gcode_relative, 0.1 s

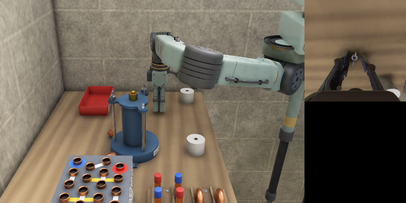R 609 -123 23, 0 0 -100, -3 -100 0, 34. Base. Camera 564 933 568, 6 -89 -45, -100 -7 0

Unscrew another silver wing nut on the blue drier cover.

G91 G1 X0.0 Y0.5 Z5.2
